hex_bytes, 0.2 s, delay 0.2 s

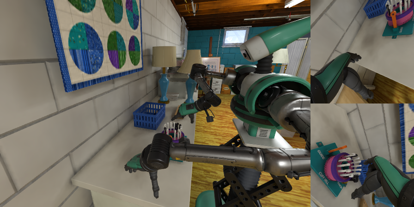R 153 368 734, -8 85 52, -99 -12 5, 70, tips 15 -11 123, 15 105 124, 6 43 74, -10 40 66, -22 39 59. L -36 412 370, -1 100 -1, 56 0 -83, 96, tips 15 17 120, 21 -111 122, 4 -112 123, -12 -112 118, -28 -109 99. Base. Camera 548, 0 34 94, 100 1 0

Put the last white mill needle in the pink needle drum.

6A77B494386D8D784C9328008577908007AA7B9800800800800800800800800800800800800800800800000800800800800800800800800800800800800800800800800800800
